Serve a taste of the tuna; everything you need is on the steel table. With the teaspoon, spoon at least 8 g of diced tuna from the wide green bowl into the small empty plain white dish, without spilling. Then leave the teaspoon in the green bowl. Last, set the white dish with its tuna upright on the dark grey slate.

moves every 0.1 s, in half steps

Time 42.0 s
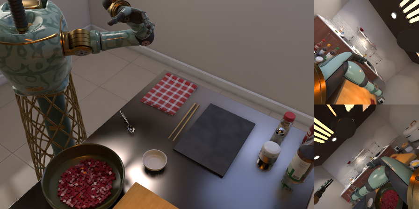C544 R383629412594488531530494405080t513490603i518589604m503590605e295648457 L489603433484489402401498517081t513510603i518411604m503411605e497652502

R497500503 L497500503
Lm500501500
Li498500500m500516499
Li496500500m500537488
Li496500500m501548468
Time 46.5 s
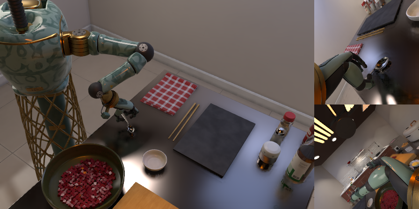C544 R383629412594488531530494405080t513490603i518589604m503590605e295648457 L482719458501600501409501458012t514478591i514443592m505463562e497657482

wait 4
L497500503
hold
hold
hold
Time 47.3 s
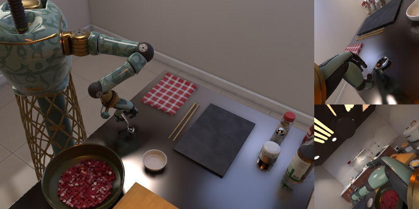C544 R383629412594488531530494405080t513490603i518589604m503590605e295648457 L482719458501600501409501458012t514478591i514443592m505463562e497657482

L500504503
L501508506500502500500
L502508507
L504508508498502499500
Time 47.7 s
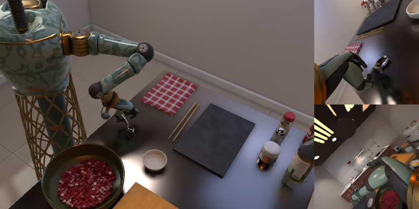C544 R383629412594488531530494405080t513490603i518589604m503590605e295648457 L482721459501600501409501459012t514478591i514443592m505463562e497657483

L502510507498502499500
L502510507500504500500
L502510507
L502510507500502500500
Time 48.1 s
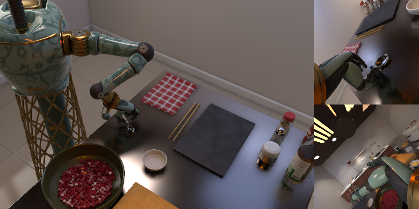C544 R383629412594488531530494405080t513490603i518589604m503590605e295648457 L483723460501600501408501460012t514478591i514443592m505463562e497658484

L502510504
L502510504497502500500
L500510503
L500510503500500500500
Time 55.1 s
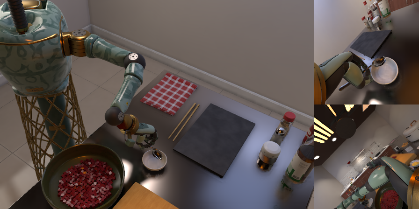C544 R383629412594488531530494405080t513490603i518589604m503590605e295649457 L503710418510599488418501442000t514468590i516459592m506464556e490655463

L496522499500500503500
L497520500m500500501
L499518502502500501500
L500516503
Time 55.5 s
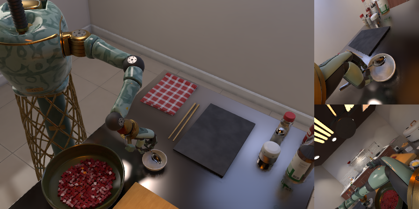C544 R383630412594488531530494405080t513490603i518589604m503590605e295649457 L503714417509599488418501442000t514468590i516459592m506464557e489657462

L500514503
L500514503
L497512503
L497508503
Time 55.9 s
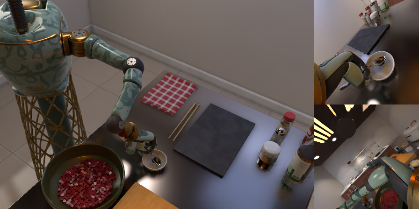C544 R383629412594488531530494405080t513490603i518589604m503590605e295649457 L503717417509599488418501442000t514468590i516459592m506464557e489658461

L499504502
L500502503
hold
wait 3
Lt500499499i500500499
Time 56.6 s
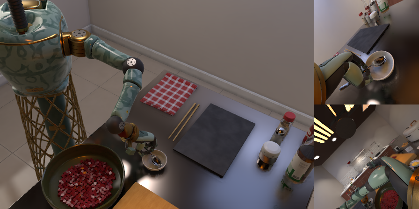C544 R383630412594488531530494405080t513490603i518589604m503590605e295649457 L503718417509599488418501442000t514468590i516459592m506464557e488658461

Lt500503500i499494500m500500502
Lt500507500i498488500m500500504
Lt500509501i498487500m500500504
Li499489500m500500504
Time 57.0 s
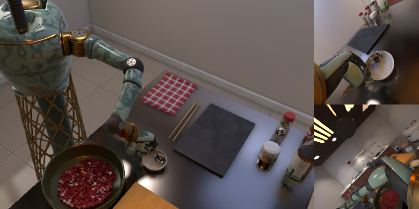C544 R383630412594488531530494405080t513490603i518589604m503590605e295649457 L503718417509599488418501442005t514473590i515449592m506464560e488658461

Li499494500
Lt500501500i500498500
Li500501500
Li500501500
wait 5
L497494503
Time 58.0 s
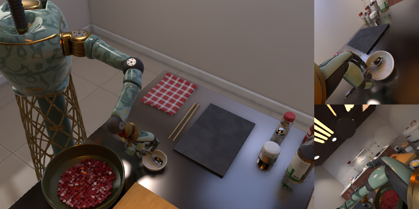C544 R383630412594488531530494405080t513490603i518589604m503590605e295649457 L503718417509599488418501442010t514477591i514444592m506464562e488658461

L497484503
L499478504e500500500
L499476504
L499480504
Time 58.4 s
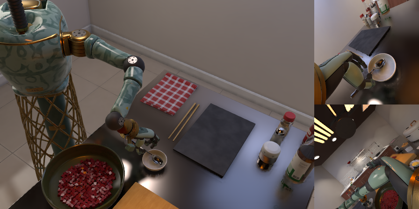C544 R383630412594488531530494405080t513490603i518589604m503590605e295649457 L503713417509599488418500442010t514477591i514444592m506464562e489657462

L497486503
L497492503
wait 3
Lt500501501i500499502
Lt501506507i499492509m499499510
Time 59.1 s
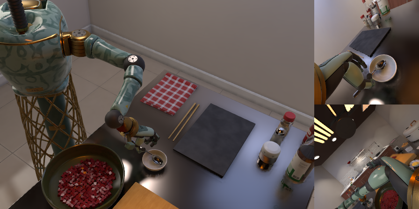C544 R383630412594488531530494405080t513490603i518589604m503590605e295649457 L503712417509599488418501442011t514477591i514444592m506464562e489656462

Lt500518513i500480513m498491527
Lt501528512i502473511m498467540
Lt499527506i503477504m499450532
Lt498518501i504488500m500461517
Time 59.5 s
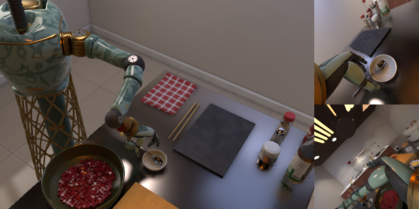C544 R383629412594488531530494405080t513490603i518589604m503590605e295649457 L503712417509599488418501442063t515502605i515416606m503438603e489656462

Li503495498m500476502
Lt499503499i502498499m500489499
hold
Lm500496500
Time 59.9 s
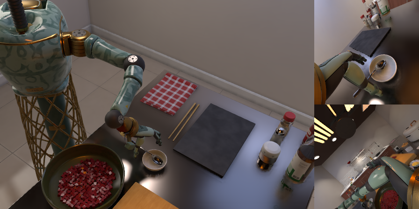C544 R383630412594488531530494405080t513490603i518589604m503590605e295649457 L503712417509599488418501442081t513510603i518412604m503412605e489656462

hold
L498498506495496506500t500487501i500512501m500509500
L497496513487492518500t500483501i500516501m500513500
L496494520480488530500t500485501i500515501m500512500
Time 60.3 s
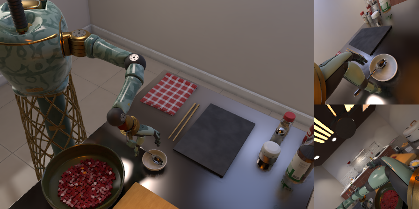C544 R383630412594488531530494405080t513490603i518589604m503590605e295649457 L502711418503599484420493440069t513501604i518421605m503418605e491656465

L495494522476486538500t500487500i500513500m500512500
L494494523477484540500t500486500i500513500m500512500
L494496523477484540500t500487500i500512500m500512500
L494496523475484539500t500488500i500511500m500512500
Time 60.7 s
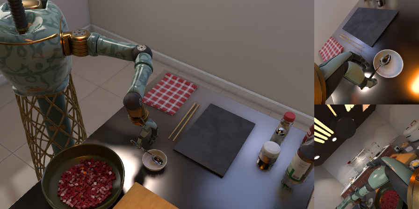C544 R384629412594488531531494405080t513490603i518589604m503590605e295649457 L500710422478591466435460436038t513485604i518437605m503432605e496655477

L492496522475484539500i500505500m500512500
L491496524477484540500t500498500i500505500m500505500
L491496524477484540500t500498500m500505500
L489498522477484540500t500498500i500503500m500501500
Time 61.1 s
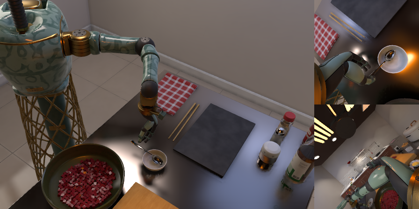C544 R384629412594488531531494405080t513490603i518589604m503590605e295649457 L498709426458573446459432439023t513479605i518444605m504442605e498656490

L489498522477484540500t500499500i500501500m500502500
L491500521476484538500t500497499i500502499
L490504518479486535500t500499500i500499500
L493508515485490524500
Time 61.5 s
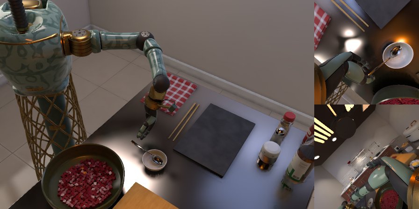C544 R384629412594488531531494405080t513490603i518589604m503590605e295648457 L496708430448548430488414450019t513476604i518446605m504444605e497656500

L495512509493496512500
L496512505
L497512500500500500500
L497512500
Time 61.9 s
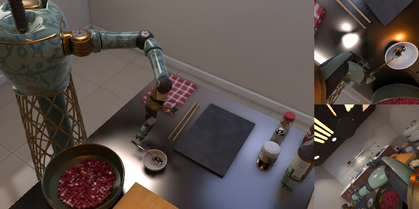C544 R384629412594488531530494405080t513490603i518589604m503590605e295648456 L496711430447543427494412453020t513477605i518444605m504444605e497657502

L497512503
L497508503
hold
hold
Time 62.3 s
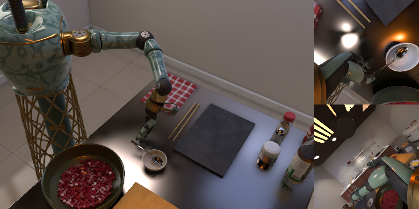C544 R384629412594488531530494405080t513490603i518589604m503590605e295648457 L496713430447543427494412452020t513477605i518444605m504444605e497657501

L499500502
hold
L496502499
L491504495
L486506491
L486508488498498499500
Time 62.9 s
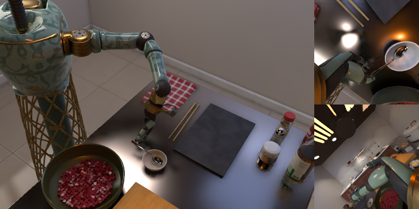C544 R384629412594488531530494405080t513490603i518589604m503590605e295648456 L494714429447543427494412452020t513477605i518444605m504444605e497657500

L488508490
L491506492
L494502495
L496500499
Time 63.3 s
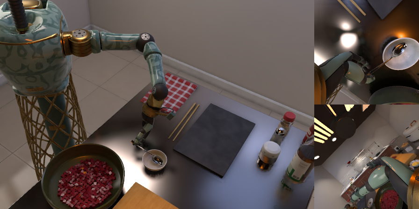C544 R384629412594488531530494405080t513490603i518589604m503590605e295648457 L493715427447543427494412453020t513477605i518444605m504444605e498657498

hold
hold
Lt500497500i500503500m500503500
Lt500495500i500505500m500505500
Lm500505500
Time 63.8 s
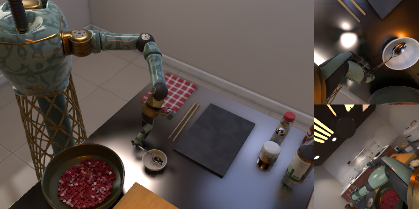C544 R384629412594488531530494405080t513490603i518589604m503590605e295648457 L493715427447543427494412453014t513474605i518447605m504447605e498657498

Lt500495500i500505500m500505500
Lt500495500i500505500m500505500
Li500505500m500505500
Lt499495500i500506500m500505500
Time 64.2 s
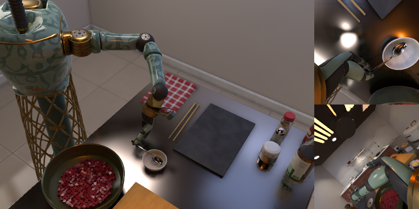C544 R384629412594488531530494405080t513490603i518589604m503590605e295648457 L493715427447543427494412453004t513469605i518452606m504452605e498657498

Lt499495500i500506500m500505500
Lt500495500m500505500
Lt501495498i499503498m500501499
Lt501489495i499506496m500503497
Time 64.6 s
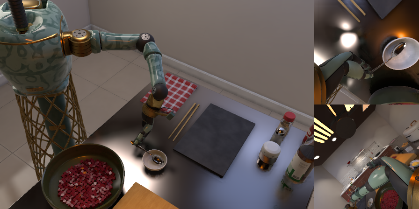C544 R384629412594488531530494405080t513490603i518589604m503590605e295648457 L493715427447543427494412453000t513467605i518456606m503455606e498657498

Lt502484493i499508496m500504497
hold
Li499509497m501505498
hold
hold
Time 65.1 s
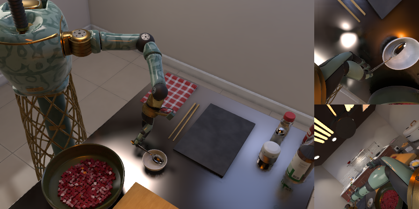C544 R384629412594488531530494405080t513490603i518589604m503590605e295648457 L493715427447543427494412453000t513466604i518457605m504455605e498657498

L499482502t502483493i499511495m500506497
L497462500t503476488i498515492m500509495
L496444502i498516491
L493432502502500501500t504475487i497516492
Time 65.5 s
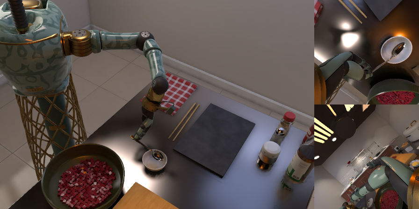C544 R384629412594488531530494405080t513490603i518589604m503590605e295648457 L493706427448543427494412453000t512465604i518457605m504456605e497657500

L477424499503500505500
L460424495505500512500
L438438490510502519500
L421456486515502526500
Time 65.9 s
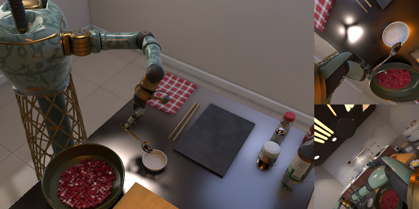C544 R384629412594488531530494405080t513490603i518589604m503590605e295648457 L482692425443542429503415447000t513464604i518456606m504456605e498655499

L413466482515502528500
L413470482514500530500i498518491
L415474484515500528500
L418476483515502528500e499500455
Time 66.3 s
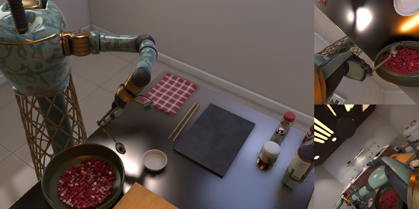C544 R384629412594488531530494405080t513490603i518589604m503590605e295648457 L464685421434537435520425437000t513464604i518456605m504456605e498654491

L419476482517502530500e498504449
L420478480516500531500e493500450
L421480479514500530500e489486451
L423482480515500528500e487478453
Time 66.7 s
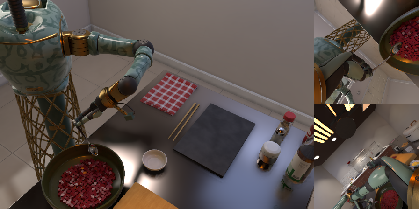C544 R384629412594488531530494405080t513490603i518589604m503590605e295648457 L446680416426529439535440428000t513464604i518456605m504456605e497653480

L426484480515500528500e484478450
L429486479514500527500
L440488481512500523500
L456492487509500518500
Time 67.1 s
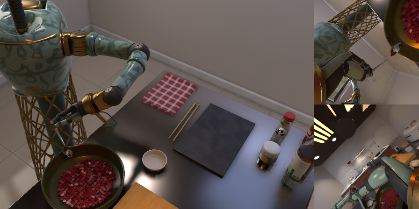C544 R383630412594488531530494405080t513490603i518589604m503590605e295649457 L431677411421522442545455422000t513465604i518456605m504456605e493650471

L472496493505500512500e488494474
L486498498502500507500e492488485
Le495494491
hold
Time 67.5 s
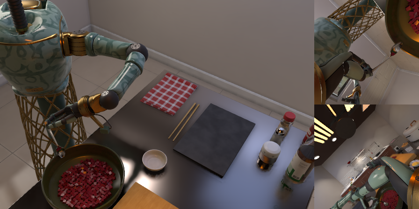C544 R383629412594488531530494405080t513490603i518589604m503590605e295649457 L429677410420519443547459422000t513465604i518456605m504456605e492649468

L500500503
hold
L499502502
L496516502498500499500
L496534502498498496500e495498491
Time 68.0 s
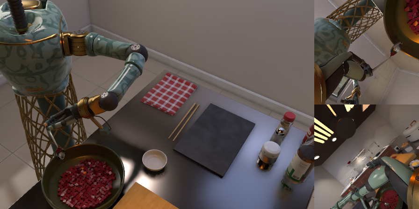C544 R383630412594488531530494405080t513490603i518589604m503590605e295649457 L428678410421519442546458422000t513465604i518456605m504456605e492649468

L493544502497498495500e495498491
L493548502497498495500e493502486
L495544503498498496500
L497536503
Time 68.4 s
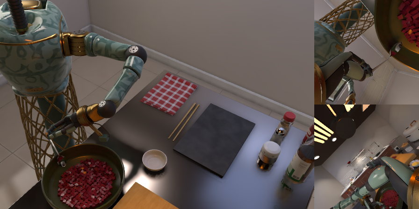C544 R383630412594488531530494405080t513490603i518589604m503590605e295649457 L427689410422521441546455424000t513465604i518456605m504456605e491650466

L497532503
L499528504t504477489
L499524504497498497500
L499520504492500491500
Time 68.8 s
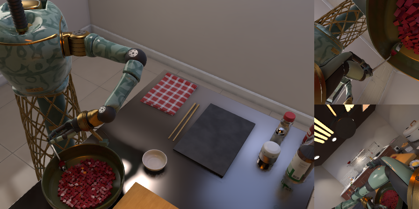C544 R383630412594488531530494405080t513490603i518589604m503590605e295649457 L427695410423521440546453425000t513465604i518456605m504456605e491652465

L499516504487500487500
L499514504486500486500
L502514501486502486500
L504510498489502485500
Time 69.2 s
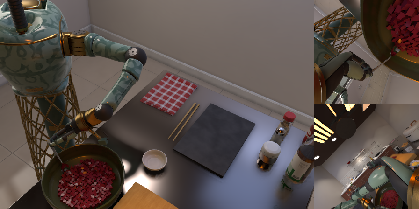C544 R383629412594488531530494405080t513490603i518589604m503590605e295649457 L427698410425523438540441429000t513465604i518456605m504456605e491651465

L507508495490502487500
L509508492493504489500
L512508492495506491500
L512508492495504491500
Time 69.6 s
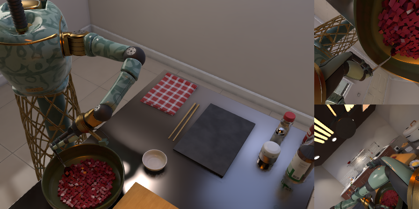C544 R383630412594488531530494405080t513490603i518589604m503590605e295649457 L429700408425526440532435431000t513465604i518456605m504456605e490650464

L512506492495504491500
L513504490495502493500
L515504489497502495500
L515504489497500495500
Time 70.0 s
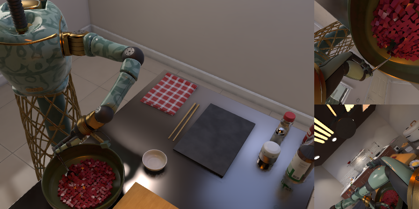C544 R383629412594488531530494405080t513490603i518589604m503590605e295649457 L431701405425528440527431433000t512465604i518456605m504456605e489649462

L515504489495500496500
L515506489495500496500t505476488
L513506490494500495500
L513504490492500494500
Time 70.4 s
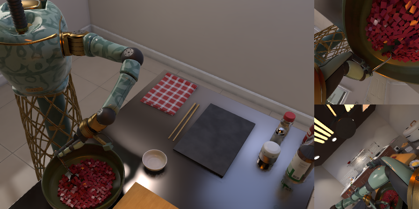C544 R383630412594488531530494405080t513490603i518589604m503590605e295649457 L434702402426529439525427436000t513465604i518456605m504456605e488649462

L512504492491500492500
L511504493491500489500
L508506496489498488500
L507506498487498487500
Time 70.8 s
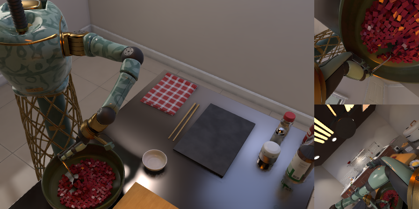C544 R383630412594488531530494405080t513490603i518589604m503590605e295649457 L436703400429530437519421442000t513465604i518456605m504456605e488648462

L507504498486500486500e500498500
L505504497484500484500
L504504498481500482500
L502502501480500481500
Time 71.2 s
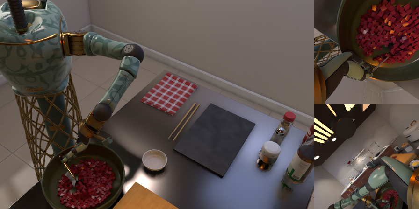C544 R383630412594488531530494405080t513490603i518589604m503590605e295649457 L438704399432530433508413452000t514465604i518456606m504457604e488646463

L500502503478500479500e488466495
L500502503477500478500i498519490m500506497
L499498502476500475500e466444482
L497494503476500475500
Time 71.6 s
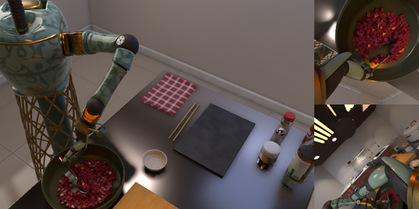C544 R383629412594488531530494405080t513490603i518589604m503590605e295649457 L438704399437529428492405468000t514465604i518456605m504457604e484636461

L496490505476500475500
L496486507475500477500e413428469
L499484504477500478500e415444474
L502486501480500478500e427464481
